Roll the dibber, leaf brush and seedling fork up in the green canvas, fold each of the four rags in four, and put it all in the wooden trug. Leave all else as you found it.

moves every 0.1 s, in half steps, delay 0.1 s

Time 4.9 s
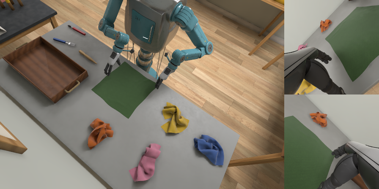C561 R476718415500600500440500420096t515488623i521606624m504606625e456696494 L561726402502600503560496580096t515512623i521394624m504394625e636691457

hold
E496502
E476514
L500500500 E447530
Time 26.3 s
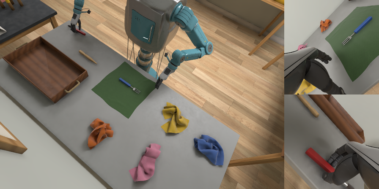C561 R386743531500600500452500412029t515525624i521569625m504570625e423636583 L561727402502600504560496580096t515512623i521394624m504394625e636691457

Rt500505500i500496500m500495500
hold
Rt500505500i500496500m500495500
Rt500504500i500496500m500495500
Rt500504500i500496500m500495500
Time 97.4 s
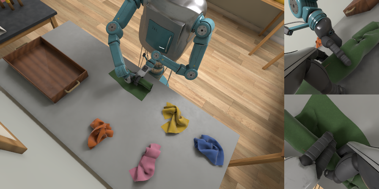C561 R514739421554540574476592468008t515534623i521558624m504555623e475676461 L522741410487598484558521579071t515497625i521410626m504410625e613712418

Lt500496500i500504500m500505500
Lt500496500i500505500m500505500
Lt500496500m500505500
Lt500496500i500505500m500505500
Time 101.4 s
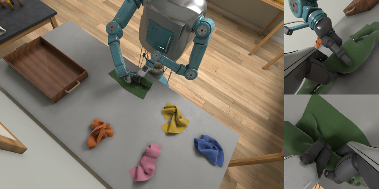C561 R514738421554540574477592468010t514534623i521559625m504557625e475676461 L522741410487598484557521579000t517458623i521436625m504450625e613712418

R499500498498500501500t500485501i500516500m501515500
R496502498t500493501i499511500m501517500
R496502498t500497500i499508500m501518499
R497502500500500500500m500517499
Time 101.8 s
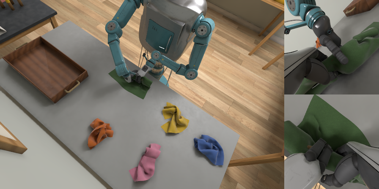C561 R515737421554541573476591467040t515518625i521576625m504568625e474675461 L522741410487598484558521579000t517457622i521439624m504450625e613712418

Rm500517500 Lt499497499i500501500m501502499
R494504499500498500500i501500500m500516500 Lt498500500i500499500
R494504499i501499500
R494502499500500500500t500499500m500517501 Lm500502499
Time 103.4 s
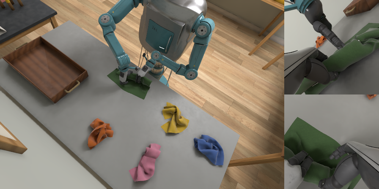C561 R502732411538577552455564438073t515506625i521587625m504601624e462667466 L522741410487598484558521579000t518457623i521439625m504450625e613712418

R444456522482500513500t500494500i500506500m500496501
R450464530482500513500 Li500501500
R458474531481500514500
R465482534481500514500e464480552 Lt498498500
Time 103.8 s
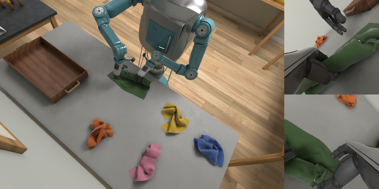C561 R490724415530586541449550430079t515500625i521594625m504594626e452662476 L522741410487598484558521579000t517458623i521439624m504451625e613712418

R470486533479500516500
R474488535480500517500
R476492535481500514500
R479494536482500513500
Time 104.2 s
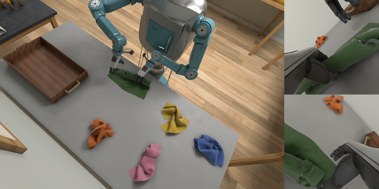C561 R483721421519594527444533424081t515499625i521594625m504594626e445658487 L522741410487598484558521579000t517458624i521439625m504451625e613711418

R484494535484500512500
R485496534486500511500
R487496532486500511500
R490498533486498511500
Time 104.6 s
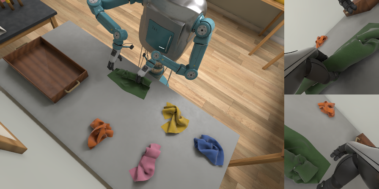C561 R479720428511598514442518421081t515499625i521594625m504594626e442658497 L522741410487598484558521579000t517458624i521439625m504451625e613711418

R495500524490500507500
hold
hold
R500500500
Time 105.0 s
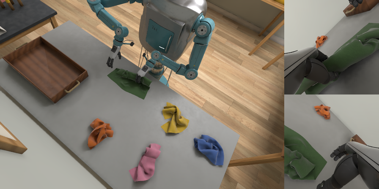C561 R477719432506600507441509420081t515499625i521594625m504594626e440659503 L522741410487598484558521579000t517458624i521439625m504451625e613711418

hold
L498498501502500499500
L499498498506500495500
L499498498511500492500
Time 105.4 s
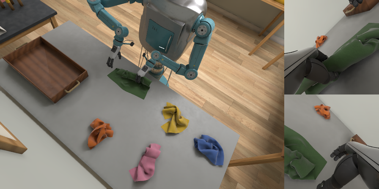C561 R477719432506600507441509420081t515499625i521594625m504594626e440659503 L522741410488598485558520579000t517458624i521439625m504451625e612711418

L497498500514500489500e480496487
L497496500516500488500
L498496497519500486500
L499498498521502484500
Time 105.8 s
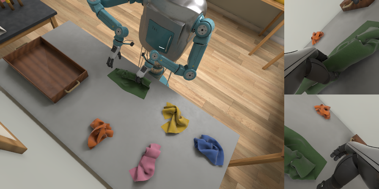C561 R477719432506600508441509420081t515499625i521594625m504594626e440659503 L522740411496600495559506581000t517458624i521439625m504450625e609711416

L498498497522500483500
L498498497521500482500
L498498497523500480500
L498498497526500481500
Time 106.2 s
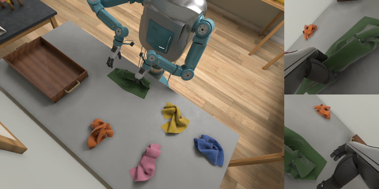C561 R477719432506600508441509420081t515499625i521594625m504594626e440659503 L522740411508599511558487580000t517458624i521439625m504450625e603710414

L498498497526500481500e468484477
L498498497526500481500e468478464
L498500497527500480500t499497499e470474463
L498500497527500480500e469474468
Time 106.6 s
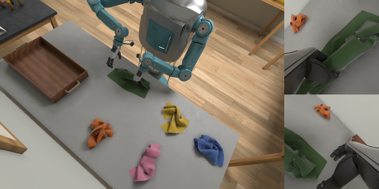C561 R477720432506600508441509420081t515499625i521594625m504594626e440659503 L522740411522593529555464575000t517458624i521439625m504450625e597707410

L498500497527500480500t499496499i500502500m500503499e469472468
L499500498527500480500t499495498i500503499e470472470
L499500498527500480500t499496499i500502500e471472472
L499500498528500481500t498497499i500501500e472472476
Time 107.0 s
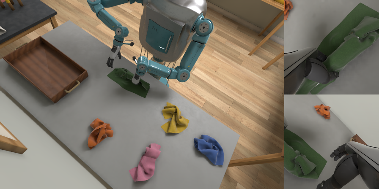C561 R477719432506600508441509420081t515499625i521594625m504594626e440659503 L523739411535581546548442566000t517457623i521440624m504450625e590701404

L499500498527500482500e473472478
L499500498526500481500e473470480
L499502498524500482500e471472482
L499502498522500483500e474472485
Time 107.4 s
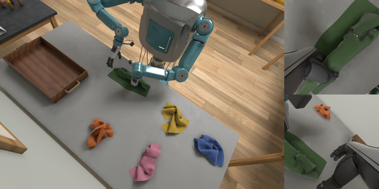C561 R477719432506600508441509420081t515499625i521594625m504594626e440659503 L523739411545565561538424553000t517457624i521439625m504450625e584696399

L500502500521500484500e475474486
L500502500521500484500e474474489
L500502500519500486500e474476492
L500502500518500487500e475476494
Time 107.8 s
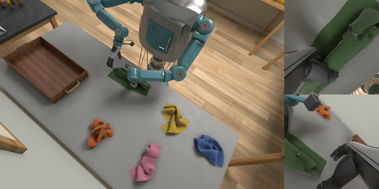C561 R477720432506600508441509420081t515499625i521594625m504594626e440659503 L523739412552549570529413540000t517457623i521439625m504450625e579690396

L500502500514500489500
L500502500511500492500
L500502500506500495500t499496498i500502499e488490501
L500500500t499495498i500503499m501504498
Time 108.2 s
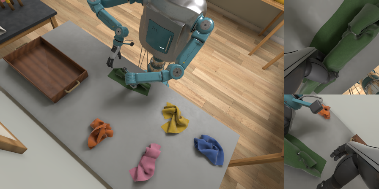C561 R477719432506600508441509420081t515499625i521594625m504594626e440659503 L523739412555538574522408531000t517457623i521439625m504450626e574686396

Lt499493498i500504499
Lt499492497i500504499m501505498
Lt499491497i500505499
Lt499491496m500506497
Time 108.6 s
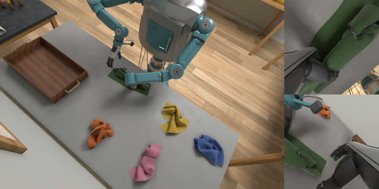C561 R477719432506600508441509420081t515499625i521594625m504594626e440659503 L523739412555538574522407531000t518457623i521441624m505450626e573685396

hold
hold
R508506494494496505500
R519514488489494508500 Lt499491497
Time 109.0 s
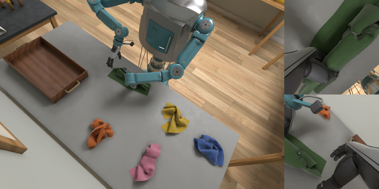C561 R477719432505600507441509420081t515499625i521594625m504594626e440659503 L523739412555538574522408531000t518456623i521442624m504450626e573685396

R528520484484492512500
R532522483481490512500e513526480
R537524480478488514500e515530476
R542526479476488515500e521536474
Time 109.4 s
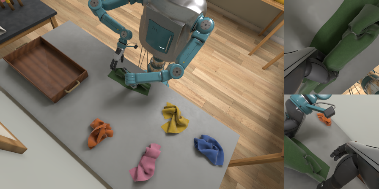C561 R483724428497600495446494416081t515499625i521594625m504594626e442664500 L523739412555538574522408531000t518456623i521441624m504450626e573685396

R545526476476488515500
R546524475478490514500
R551524474483492510500
R552522473486494505500
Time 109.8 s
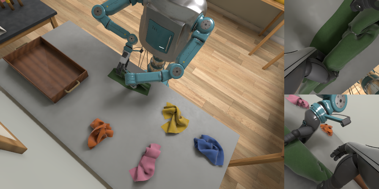C561 R492729422488597479455476414081t515499625i521594625m504594626e447672494 L523739412555538574522408531000t518456623i521441624m504450626e573685396

R551520474490496503500e534532459
R549520478491496504500t501502500i500499500m500499500e534528462
R538522484494498505500i500497501e530526473
R526524488495498504500t500501500i500499500e524522485
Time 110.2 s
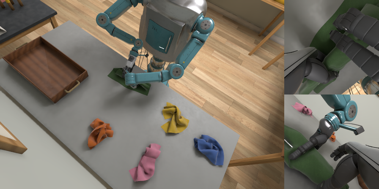C561 R502733417485595471458468415079t515500625i521594625m504594626e455679486 L523739412555538574522408531000t518456623i521441624m504450626e573686396

R515530494e517518492
R509530496e513514498
R504520499e506510501
Re501504502
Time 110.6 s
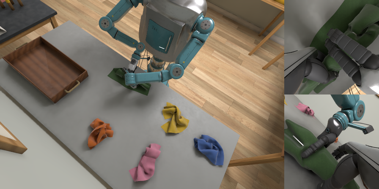C561 R505739416485594470459466415078t515500625i521593625m504593626e459683484 L523739412555538574522408531000t518456623i521441624m504450626e573685396

hold
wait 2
Rt500503500i500495500m500496500
Rt500504500i500494500m500495500
Ri500494500
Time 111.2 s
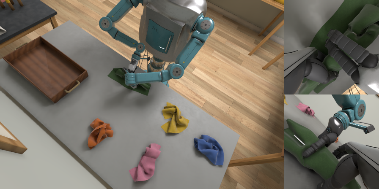C561 R505739416485594470459466415075t515501625i521591625m504591626e459684484 L523739412555538574522408531000t518456623i521441624m504450626e573686396

Rt500504500i500494500m500495500
Rt500504500i500494500m500495500
Ri500494500m500495500
Rt500504500i500495500m500495500
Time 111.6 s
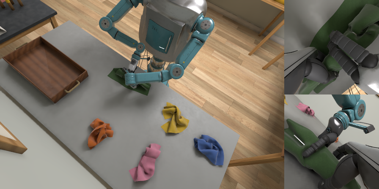C561 R505739416485594470459466415064t515506625i521583625m504585626e459684484 L523739412555538574522408531000t518456623i521441624m504450626e573686396

Rt500504500i500495500m500495500
Rt500504500i500495500m500495500
Rt500504500i500495500m500494500
Rt500504500i500495500m500494500
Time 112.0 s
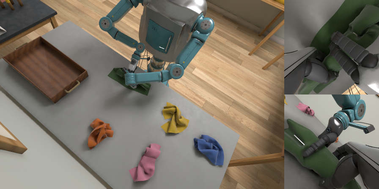C561 R505739416485594470459466415054t515510625i521578625m504580626e459684484 L523739412555538574522408531000t518456623i521441624m504450626e573686396

Rt500504500i500495500m500494500
Rt500504500i500495500m500494500
Rt500505500i500495500m500494500
Rt500505500i500495500m500494500
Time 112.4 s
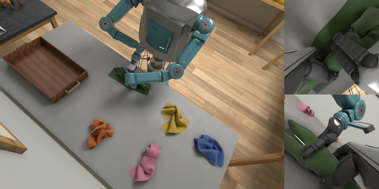C561 R505739416485594470459466415043t515515625i521573625m504572626e459684484 L523739412555538574522408531000t518456623i521441624m504450626e573686396

Rt500505500i500495500m500494500
Rt500505500i500495500m500494500
Rt500505500i500494500m500494500
Rt500506500i500494500m500494500
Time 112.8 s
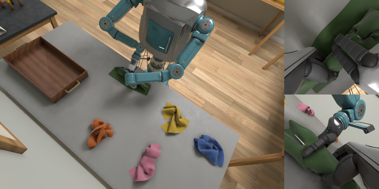C561 R505739416485594470459466415032t515520625i521569626m504565626e459684484 L523739412555538574522408531000t517456623i521441624m504450626e573686396

Rt500506500i500493500m500494500
Rt500506499i500499499m500494499
Rt500507499i500499499m500493499
Rt500502499m500493499
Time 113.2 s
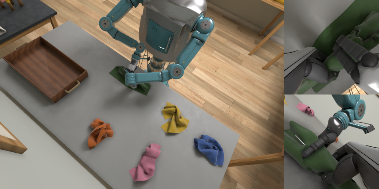C561 R505739416485594470459466415025t515524625i521566626m504560626e459684484 L523739412555538574522408531000t517456623i521441625m504450626e573686396

Rt500504499i500496499m500497498
Rt500508498i500493499m500496497
hold
hold
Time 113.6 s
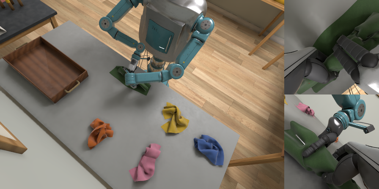C561 R505739416485594470459466415024t516524624i521565625m504559626e459684484 L523739412555538574522407531000t517456623i521441625m504450626e573686396

Rt500510499i500494499
Rt500511498
Rt500512498i500493498m501495498
Rt500512497i500492498
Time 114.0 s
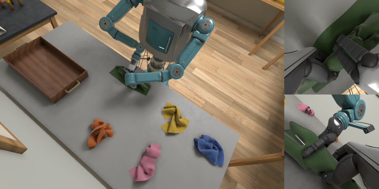C561 R505739416485594470459466415023t516524625i521564626m504560626e459684484 L523739412555538574522407531000t517456623i521441625m504450626e573686396

hold
Rm500494498
Lt499494498i500503499m500503498
L500496500t498505500i500496500m500493500
L501494502498500501500t498518501i500489501m500483500e507494490
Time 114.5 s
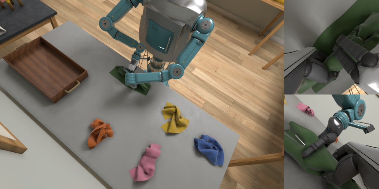C561 R505739416485594470459466415023t516524624i522564625m504560626e459684484 L523739412555538574522407531000t517456623i521441625m504450626e573686396

L501494502t498522502i500487501m500478501e509490486
L503494500497498502500t499519501i500488501m500484500e510490487
R499500498t500510498i499495499 L502498499497498502500i500495500m500487500e510494490
Rt500509499i499496499m500495498 L502500499497500502500t500501500i500502500m501494500e509494488
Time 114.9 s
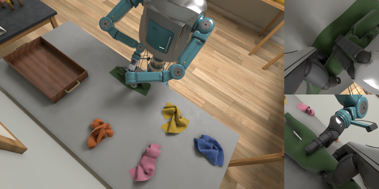C561 R505739416485594470459466415022t516525624i522563625m504560626e459684484 L524737412554540574523408532029t515475625i521429626m504434626e575684393

L500500497495500504500t500503500i500498500m501490500e510494487
L496498491492500509500t500505500i500495500m501486499e512488483
Rm501494498 L490496483487500512500i500493500m500486499e511482482
Rt500510498i500495499 L486496475481500514500t500503500i500498500m500489500
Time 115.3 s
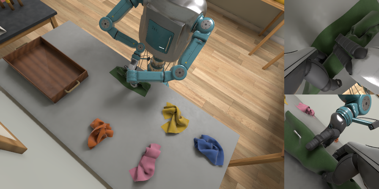C561 R505739416485594470459466415022t516525625i521563625m504560626e459684484 L523737412552546572527411537038t515480624i521426626m505428624e577682390

L483494468479500516500t500506500i500495500m500485501
Rm500494498 L481494464478500517500i500497500m500487501
L480490463474500519500
L486484465474500519500t500504500i500497500m499492500
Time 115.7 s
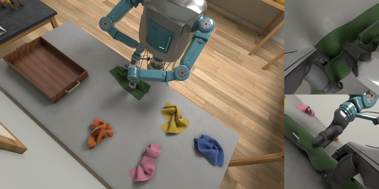C561 R505739416485594470459466415021t516525625i521562626m504559626e459684484 L520736405546561564536421549053t515486624i521420626m505415625e579679387

Rm500494498 L495478466476500518500t500508500i500492500m499495500
Rt500508498i500497499m500495498 L510468463478498517500t500508500i500492500m500500501
L525454456479498516500m500503501
L538450454481500514500t500505500i500496500m500502501
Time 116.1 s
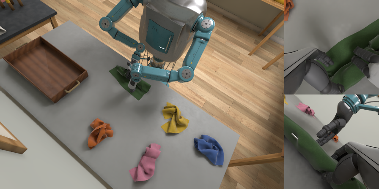C561 R505739416485594470459466415021t516525625i521562625m504559626e459684484 L518732398537577552545436562068t515493625i521413626m504407625e585677383

L545456456480500513500t500506500i500494500m500497500
L546466465480500513500
Ri500497499 L546476471479500516500
L543484478478500517500
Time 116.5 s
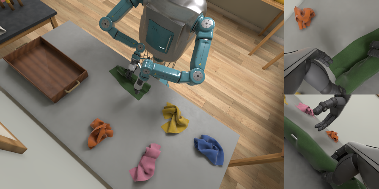C561 R505739416485594470459466415021t516525625i521562625m504559626e459684484 L526723388528587539551451571077t515499625i521407626m504407626e598673377

L544488482478500517500
L543490488479500516500e564488495
L542492489480500513500
L540492493481500512500
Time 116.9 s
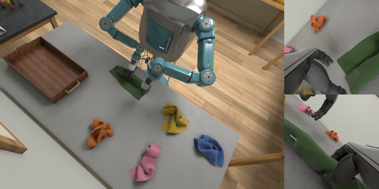C561 R505739416485594470459466415021t516525625i521562625m504559626e459684484 L535721384517595525556470577079t515500624i521406626m504406625e613671376

L539496496484500512500
L538498497486500511500
L534498499487500510500
L524498502490500507500
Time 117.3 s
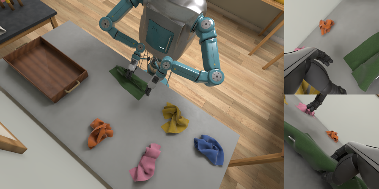C561 R505739416485594470459466415021t516525625i521562625m504559626e459684484 L543720382509599512558485580079t515500624i521406626m504406625e624670377

L513498500495500504500
hold
hold
hold
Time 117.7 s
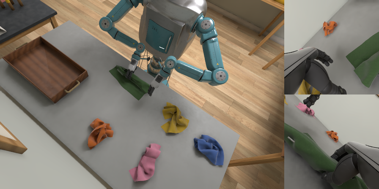C561 R505739416485594470459466415021t516525625i521562625m504559626e459684484 L546719382505600508558491581079t515500624i521406626m504406625e629669378

hold
R500498500505500496500
R499498498511500494500
R499496498514502492500
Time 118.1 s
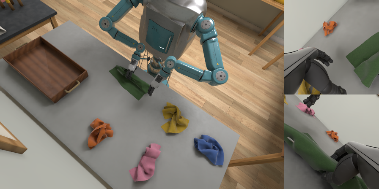C561 R505739416485595471459468415021t516525625i521562625m504559626e459684484 L546719382505600508558491581079t515500624i521406626m504406625e629669378

R499496498517502490500
R500496497519502488500
R499498498520502490500e495480486
R499498498522502489500
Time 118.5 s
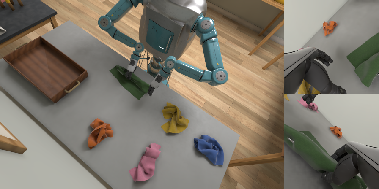C561 R505739416492598483456481412021t516525625i521562625m504559626e458682483 L546719382505600508558491581079t515500624i521406626m504406625e629669378

R499496496523502488500
R500496497525502486500
R498496497525502486500
R499498498525504486500t499508499
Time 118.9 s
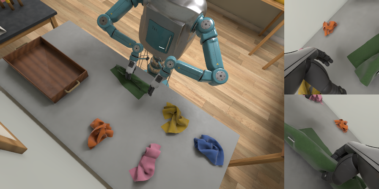C561 R506739416500600499454499411021t516525625i521562625m504559626e458678480 L546719382505600508558491581079t515500624i521406626m504406625e629669378

R499498498526504485500
R499498498528504484500
R500498497528504484500t499509498i500496499m501495498
R500498497528504484500t499511498i500495499m501494498e504486482
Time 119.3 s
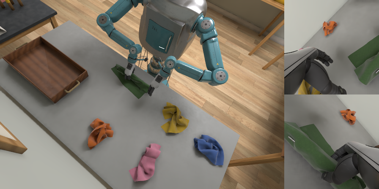C561 R506738416510598518453520414021t516525625i521562625m504559626e458676478 L546719382505600508558491581079t515500624i521406626m504406625e629669378

R499500498527504482500i500494499
R499500498527504482500t500513497i499494498m500493497
R502500499528504484500t500514497i499492498m500492497
R502500499528504484500
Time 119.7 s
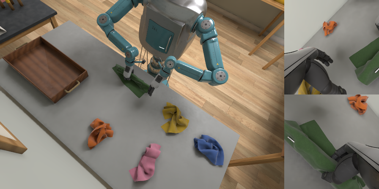C561 R506738417523590536454543422021t516525625i521562626m504559627e459674474 L546719382505600508558491581079t515500624i521406626m504406625e629669378

R500502500528504484500
R501502502527504482500
R501502502525504484500t500515497
R501502502522504483500m501492497
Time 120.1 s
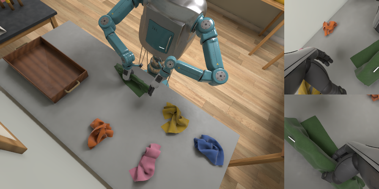C561 R507738418534578553458563434020t516525625i521561626m504559627e462674470 L546719382505600508558491581079t515500624i521406626m504406625e629669378

R501502502522502483500
R501502502522502483500t500515496i500491497
R500504503522504486500m500491496
R500504503520504487500
